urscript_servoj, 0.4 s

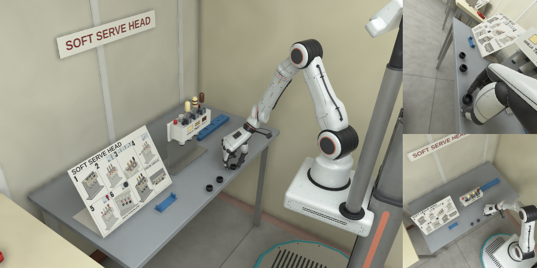R joints 26 32 124 58 46 -154, 511 -65 21, 2 0 -100, 60 80 1, 20, tips 21 38 175, 21 96 177, 9 62 92, -15 59 82, -31 58 74. Torso joints 528. Base. Camera -67 1296 1128, 41 -74 -53, -87 -50 1
servoj([0.4516, 0.5579, 2.1577, 1.0185, 0.8026, -2.6839])
rq_move(217)
set_thumb([0.021, 0.038, 0.175])
set_index([0.021, 0.096, 0.177])
set_middle([0.009, 0.062, 0.092])
set_ring([-0.015, 0.059, 0.082])
set_little([-0.031, 0.058, 0.074])
set_torso([0.528])
set_base([0.000, 0.000, 0.0000])

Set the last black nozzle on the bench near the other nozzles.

servoj([0.4517, 0.5608, 2.1580, 1.0208, 0.8014, -2.6876])
rq_move(191)
set_thumb([0.021, 0.028, 0.177])
set_index([0.021, 0.101, 0.178])
set_middle([0.009, 0.063, 0.102])
set_ring([-0.014, 0.057, 0.090])
set_little([-0.030, 0.056, 0.083])
